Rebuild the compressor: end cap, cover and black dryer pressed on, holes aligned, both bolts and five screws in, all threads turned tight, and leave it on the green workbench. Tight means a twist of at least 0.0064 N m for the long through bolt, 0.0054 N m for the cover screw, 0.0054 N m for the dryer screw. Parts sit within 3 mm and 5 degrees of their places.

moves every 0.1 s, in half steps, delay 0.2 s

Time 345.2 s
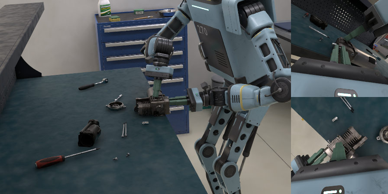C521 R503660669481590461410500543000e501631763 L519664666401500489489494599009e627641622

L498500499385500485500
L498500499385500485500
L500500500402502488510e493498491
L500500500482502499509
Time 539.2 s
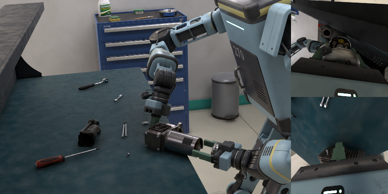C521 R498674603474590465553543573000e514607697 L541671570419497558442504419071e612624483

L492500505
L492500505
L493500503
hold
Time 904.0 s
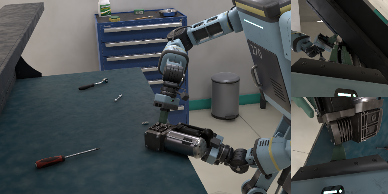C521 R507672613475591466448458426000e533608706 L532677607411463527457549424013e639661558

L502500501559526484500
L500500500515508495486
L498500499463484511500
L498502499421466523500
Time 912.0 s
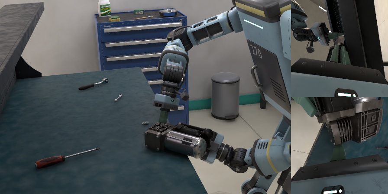C521 R507672613475591466448458426000e533608706 L531677607411463528454562436009e637661555

L499500497441474516500
hold
hold
hold
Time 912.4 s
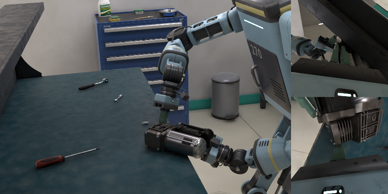C521 R507672613475591466448458426000e533608706 L531677607411463528463520409008e639661560

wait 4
L502496501541516490510
L503496502583534478505
L503494499597540474500
L503498502590538474500
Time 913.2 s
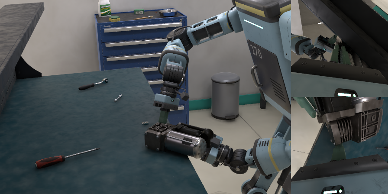C521 R507672613475591466448458426000e533608706 L531677607411463527458541419017e638661557

L502500501558524485500
L500500500515506498486
L498500499462484510500
L498500499419466522500
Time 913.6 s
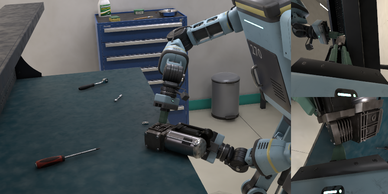C521 R507672613475591466448458426000e533608706 L532677607411463527455581462009e636661553

L499500497402460528500
L499500497407460526500
L499500497441474516500
L500498500484492504510
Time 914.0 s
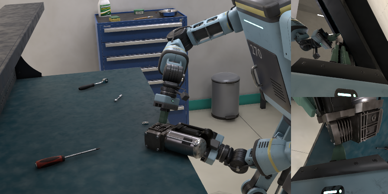C521 R507673613475591466448458426000e533608706 L532677607411463528457545422009e639661557

L502498501536514491505
L501496498580532480500
L500498500598542472500
L501498503594540475500
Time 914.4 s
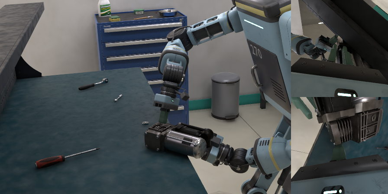C521 R507672613475591466448458426000e533608706 L532677607411463527458539418013e639661557

L502498501560524485500
L500500500516506496486
L498502499462486510500
L498500499419468522500
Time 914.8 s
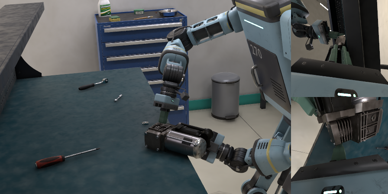C521 R507672613475591466448458426000e533608706 L532677607411463527455581462009e636661553

L499500497402458528500
L499500497406460525500
R503500499 L501500498441474516500
L501498498485492505510
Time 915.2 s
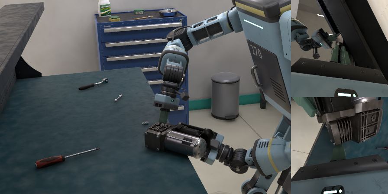C521 R507672613475591466448458426000e533608706 L531677607411463528459536416008e640661559

L502498501536514491505
L502496501580532480500
L499496497599540475500
L501498503594540475500
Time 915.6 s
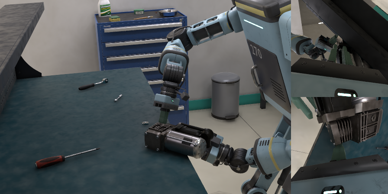C521 R508672613475591466448458426000e533608706 L532677607411463527459539418013e639661558

L501500503559526484500
L500500500515508495486
L499502497463484511500
R501500498 L499500497421466523500
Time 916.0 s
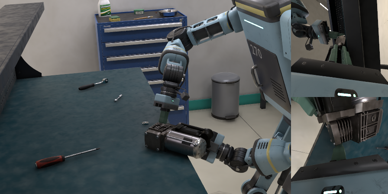C521 R508672613475591466448458426000e533608706 L532676607411463527455580461013e636661553

L499500497403460526500
L499500497406460525500
L501500498440474518500
L500498500484492504510
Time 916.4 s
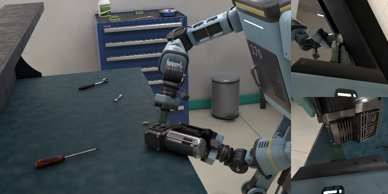C521 R508672613475591466448458426000e533608706 L531677607411463528457545422008e639661558

L502498501537516489505
L501496498581532478500
L500496500599540475500
L501498503594540475500
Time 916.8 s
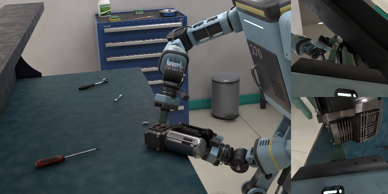C521 R508672613475591466448458426000e533608706 L532677607411463527460532414014e640661559

L501500503559526484500
L500500500515506495486
L499502497463484511500
L499500497421468523500
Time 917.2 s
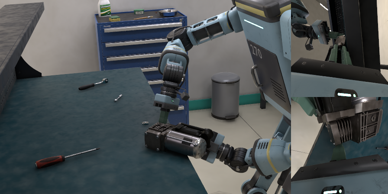C521 R508672613475591466448458426000e533608706 L532676607411463527455580461013e636661553

L499500497402460528500
L500500496406460525500
L501500498441474516500
hold
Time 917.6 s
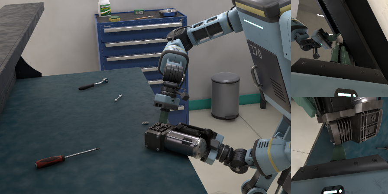C521 R508672613475591466448458426000e533608706 L531677607411463528457545422008e639661557

hold
hold
L502498501541518490510
L501496503582534479505
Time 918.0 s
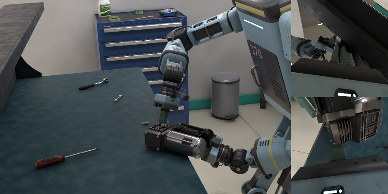C521 R508672613475591466448458426000e533608706 L531677606411463527464520409008e640661560

L500494500597540474500
L501498503593540474500
L502500501559524484500
L500500500515506498486
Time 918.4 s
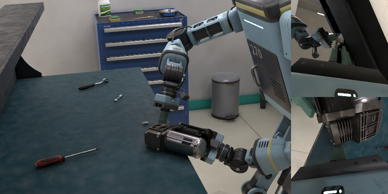C521 R508672613475591466448458426000e533608706 L532676607411463527454571447013e637661554

L499500497463484511500
L499500497419466522500
L498500496402460528500
L498500496407460526500
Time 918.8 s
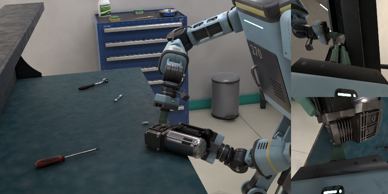C521 R508672613475591466448458426000e533608706 L532677607411463527454568443008e638661556

L499500497441474516500
L500498500484492504510
L500498500536514491505
L499498497580532480500
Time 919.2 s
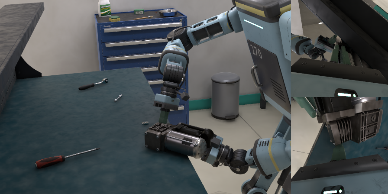C521 R508672613475591466448458426000e533608706 L531677606411463528463520409009e640661560

L497496498598540472500
L501498503594540472500
L503498502559524484500
L501500498516506496486
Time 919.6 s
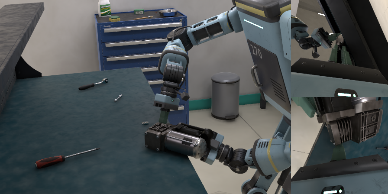C521 R508672613475591466448458426000e533608706 L531676607411463528454571446013e637661554

L498500499463484511500
L497500498421466523500
L498500496402460528500
L498500496406460525500
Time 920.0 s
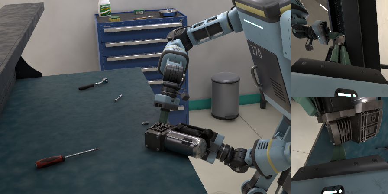C521 R508673613475591466448458426000e533608706 L532677607411463527454574451008e637661554

L499500497441474516500
L500498500484492504510
R503500499 L499498502536514491505
L500496500580532480500
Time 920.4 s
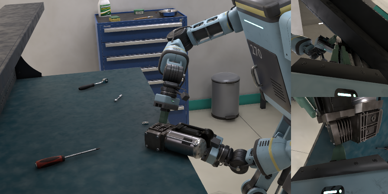C521 R508673613475591466448458426000e533608706 L531677606411463528463520409008e640661560

R501500498 L497496498599540475500
L501500503595540473500
L502500501560524482500
L500500500515506495486
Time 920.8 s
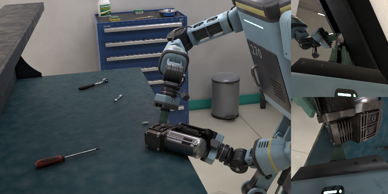C521 R508672613475591466448458426000e533608706 L531676607412462527453571447014e636661554

L499500497463484511500
L499500497421466523500
L498500496402460528500
L498500496406460525500
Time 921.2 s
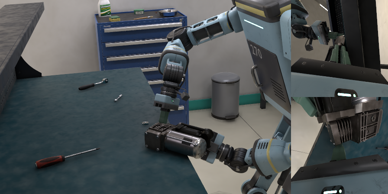C521 R508672613475591466448458426000e533608706 L532677607411463527454568443008e638661556

L499500497441474516500
L498498499484492504510
L499498502536514491505
L501496503580532480500
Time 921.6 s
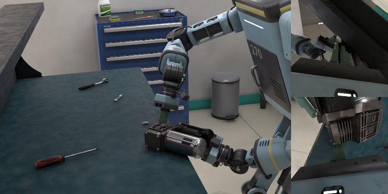C521 R508672613475591466448458426000e533608706 L531677606411463528463521409008e640661560

L497496498597540474500
L502498501594540475500
L502498501561524483500
L500500500516506496486
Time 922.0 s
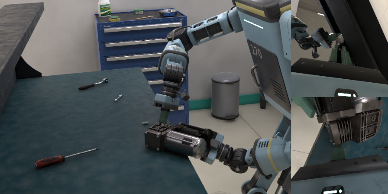C521 R508672613475591466448458426000e533608706 L531676607411463528454570446013e637661554

L498500499462484510500
L499500497419466522500
L498500496402460528500
L498500496407460526500
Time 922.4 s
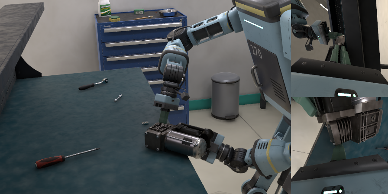C521 R508672613475591466448458426000e533608706 L532677607411463527454568443008e638661556

L499500497443474517500
L498498499480490507500
L500498500
hold
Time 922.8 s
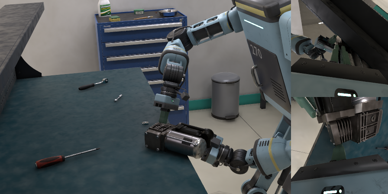C521 R508672613475591466448458426000e533608706 L531677606411463528463520409008e640661560

L500498500507502497510
L499498502542516488505
L498496499580532480500e483504466
L499496502594540475500
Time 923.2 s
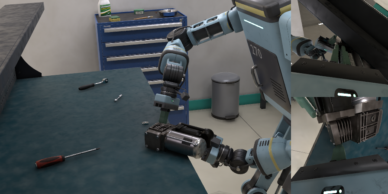C521 R508672613475591466448458426000e533608706 L532677607411463528462526412017e640661560

L502500501591538473500
L502500501559524484500
L500500500515506498486
L499500497463484511500
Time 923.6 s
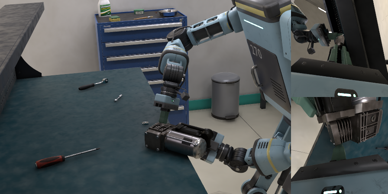C521 R508672613475591466448458426000e533608706 L532677607411464527455579459013e636661553

L499502497419468522500
L498502496402460528500
L498502496406460525500
L499500497441474516500
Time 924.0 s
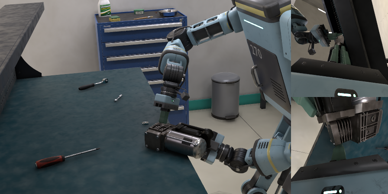C521 R508672613475591466448458426000e533608706 L532677607411463528455553428009e638661557

L499500497484492504510
L500498500537514489505
L499496502581530478500
L499496502599540475500
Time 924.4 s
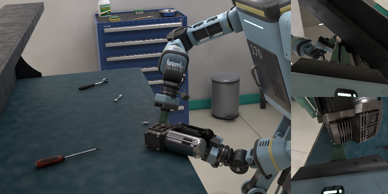C521 R508672613475591466448458426000e533608706 L532677607411463528461525411017e640661559

L502498504594540475500
L502498501559524484500
L500500500515506495486
L499502497463484511500
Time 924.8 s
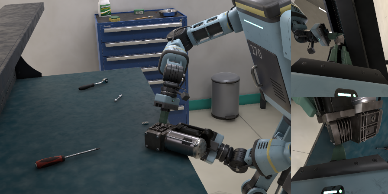C521 R508672613475591466448458426000e533608706 L532676607411463527455579459013e636661553

L499502497421468523500
L498502496403460526500
L499502495406460525500
L499500497440474515500
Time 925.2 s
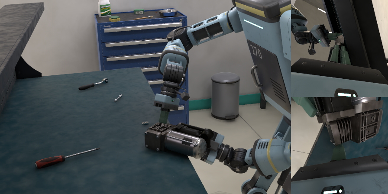C521 R508672613475591466448458426000e533608706 L531677607411463528455554429009e638661557

L499500497484492504510
L500498500537514492505
L498496496581530478500
L499496502598540472500
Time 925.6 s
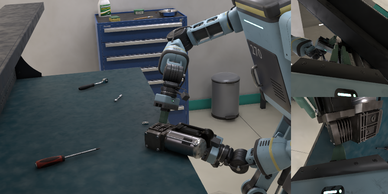C521 R508672613475591466448458426000e533608706 L532677607411464529462521410017e640661560

L501498503594538475500
L502498501560524485500
L500500500516506496486
L499500497462484510500
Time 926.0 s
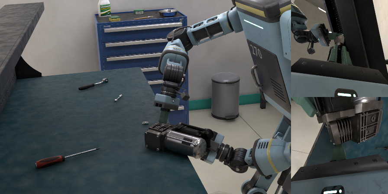C521 R508672613475591466448458426000e533608706 L532677607411463527454576454013e637661554

L499502497419468522500
L498502496402460528500
L498502496406460525500
L499502497440474515500
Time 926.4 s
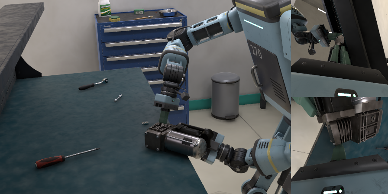C521 R508672613475591466448458426000e533608706 L532677607411463528455553428009e638661557

L498500499484492504510
L499498502538514490505
L498498496581530478500
L498496499598540472500
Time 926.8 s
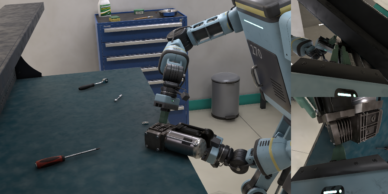C521 R508672613475591466448458426000e533608706 L532677607411463528462521410016e640661560

L503498502594540475500
L502498504560524485500
L500500500516506496486
L498500499462484510500
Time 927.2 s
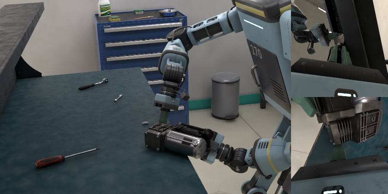C521 R508672613475591466448458426000e533608706 L532677607411463527454579459013e636661553

L499502497419468522500
L498502496403460526500
L498502496406460525500
L499500497441474516500
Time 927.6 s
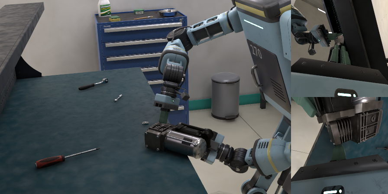C521 R508672613475591466448458426000e533608706 L532677607411463528455554428009e639661557

hold
hold
hold
L500498500541518490510
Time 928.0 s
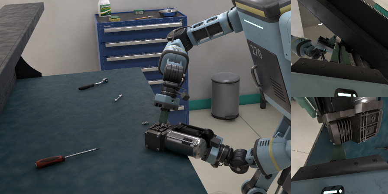C521 R508672613475591466448458426000e533608706 L531677606411463527464520409008e640661560

L501496503582534479505
L499496502597540474500
L501498503592538475500
L502498501559524484500
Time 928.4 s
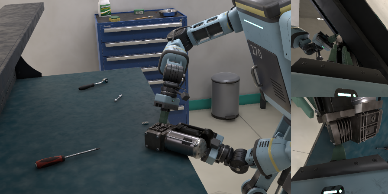C521 R508672613475591466448458426000e533608706 L532677607411463527455557432013e637661555

L500500500515506495486
L499500497462484510500
L499502497421468523500
L498502496402460528500
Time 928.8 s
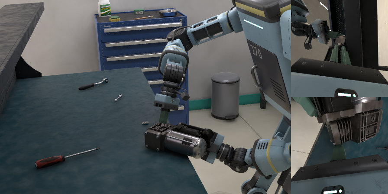C521 R508672613475591466448458426000e533608706 L532677607411463527455581461009e636661553

L498502496405460527500
L499500497441474516500
L501500498484492504510
L500498500536514491505
